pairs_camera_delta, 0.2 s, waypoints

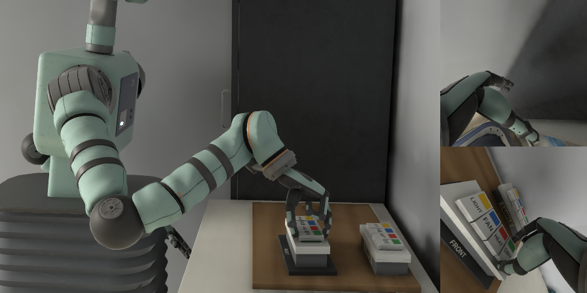R 161 151 1116, 2 99 -13, 100 -1 3, 26, tips 13 13 105, 13 65 106, 6 38 53. L -105 288 1751, 59 63 -51, -34 -38 -86, 81, tips 13 10 103, 18 -89 104, 3 -89 105. Base. Camera 1301, 0 -98 -20

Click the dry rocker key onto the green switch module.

R: position x=+0 y=+6 z=+1 grip=-15 thumb thumb_x=+1 thumb_y=+10 thumb_z=-1 index index_x=+1 index_y=-9 index_z=-1 middle middle_x=+0 middle_y=-1 middle_z=+1 | L: rotation rx=+0.0 ry=+0.0 rz=-0.1 | base forward=+0 left=+0 turn_left=+0.0
